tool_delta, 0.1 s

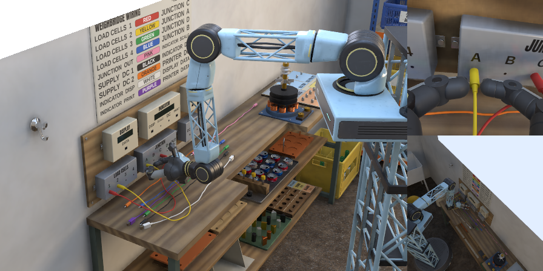R -191 1147 2000, -78 27 56, 56 -9 82, 12, tips 0 -19 158, 30 124 157, 0 16 160, -30 124 157. Base. Camera 2041, 0 45 89, 100 -1 0

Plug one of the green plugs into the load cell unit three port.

R503501495500500500501t500500500i500500500m500500500r500499501 B500500500
